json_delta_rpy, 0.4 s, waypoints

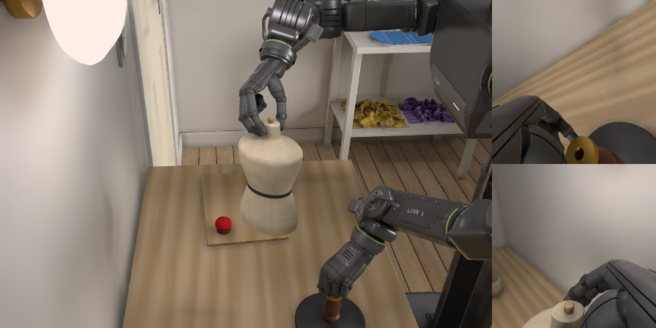R 526 224 426, -23 53 -82, 92 40 0, 22, tips 12 22 104, 20 55 106, 5 58 105, -9 36 47, -18 35 43. L 397 303 99, -1 0 -100, -87 -50 0, 20, tips 13 -17 105, 12 -61 106, 5 -36 62, -9 -34 55, -18 -33 50. Base. Camera 594 969 880, -3 -81 -58, -100 4 0

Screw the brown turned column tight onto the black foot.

{"right": {"position": {"x": -0.5, "y": -0.7, "z": -0.1}, "rotation": {"roll": -0.1, "pitch": -0.1, "yaw": 0.0}, "grip": 0.09, "thumb": {"thumb_x": 1.3, "thumb_y": 12.9, "thumb_z": -3.5}, "index": {"index_x": -0.9, "index_y": -6.9, "index_z": -1.7}, "middle": {"middle_x": 0.4, "middle_y": -5.9, "middle_z": -2.4}, "ring": {"ring_x": -0.2, "ring_y": 0.3, "ring_z": -0.1}, "little": {"little_x": 0.5, "little_y": -0.4, "little_z": 0.8}}, "left": {"rotation": {"roll": -0.1, "pitch": 0.1, "yaw": -5.8}, "grip": 0.03, "thumb": {"thumb_x": 1.7, "thumb_y": -19.3, "thumb_z": -5.1}, "index": {"index_x": 3.3, "index_y": 21.1, "index_z": -6.7}, "middle": {"middle_x": 0.0, "middle_y": 0.0, "middle_z": -2.5}, "ring": {"ring_x": 0.0, "ring_y": 0.0, "ring_z": -3.0}, "little": {"little_x": 1.0, "little_y": 0.0, "little_z": -1.5}}, "base": {"forward": 0.3, "left": 0.5, "turn_left": 0.0}}
